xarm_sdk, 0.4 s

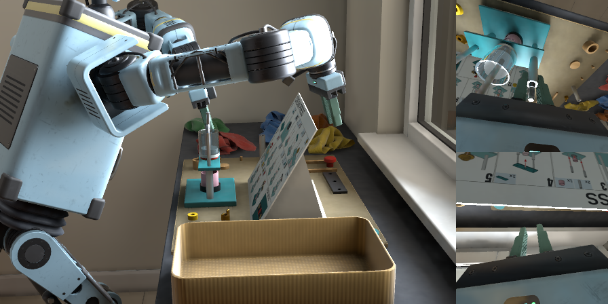R 555 -358 263, 25 -7 -96, 25 97 0, 21. L 411 12 193, 22 -13 -97, 50 86 0, 18. Base. Camera -489 -1592 654, 49 82 -28, 85 -52 -3
right.set_servo_cartesian([555.3, -357.7, 263.3, -179.8, 15.3, 165.4])
right.set_gripper_position(161)
left.set_servo_cartesian([411.2, 12.0, 193.2, 179.9, 14.8, 149.7])
left.set_gripper_position(139)
base.move(0.0, 0.0, 0.0)

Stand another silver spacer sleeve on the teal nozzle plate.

right.set_servo_cartesian([555.1, -357.7, 263.4, -179.8, 15.3, 165.4])
left.set_servo_cartesian([411.2, 12.0, 191.4, 180.0, 14.8, 149.7])
left.set_gripper_position(239)
